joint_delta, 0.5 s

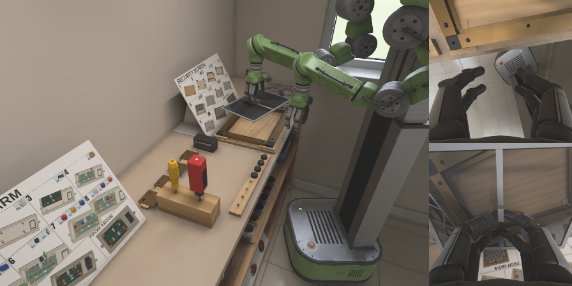R joints -4 -24 77 59 60 -147 17, 464 -170 114, 0 0 -100, 68 73 0, 3, tips 18 -9 146, 18 11 145, -18 4 145, -18 -6 145. L joints -36 -56 86 78 128 138 -141, 303 33 94, 0 0 -100, -57 -82 0, 55, tips 18 35 146, 18 -35 146, -18 -35 146, -18 36 146. Torso joints 782. Base. Camera 599 1033 676, 4 -83 -56, -100 -3 -3

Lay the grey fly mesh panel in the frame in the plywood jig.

R432549396530458558349497t500524486i500465478m500466476r500533477 L500500500501500500500501i500500500m500500500r500500500 B500500500
